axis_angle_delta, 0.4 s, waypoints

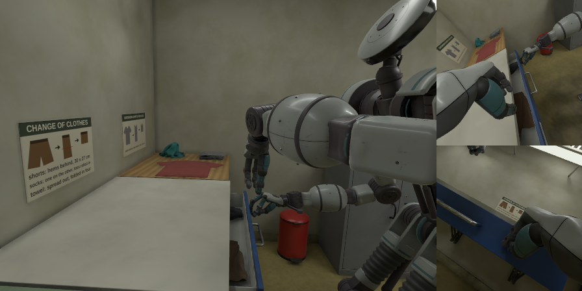R 504 -298 755, 75 25 -61, 58 18 80, 0, tips 17 55 148, 33 52 151, 5 63 153. L 543 104 1034, 0 1 -100, -20 98 1, 35, tips 22 -30 153, 30 -85 155, 6 -85 155. Base. Camera 626 879 1291, 6 -99 -16, -100 -6 2

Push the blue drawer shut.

right position: 4.1 0.0 0.0; rotation: 0.07 1.00 0.02 0.2; thumb: 0.1 -0.1 0.0; index: 0.0 0.9 0.2; middle: 0.0 0.3 0.1
left position: 0.0 0.0 0.0; thumb: 0.0 0.0 0.0; index: 0.0 0.0 0.0; middle: 0.0 0.0 0.0
base: 0.0 0.0 0.0
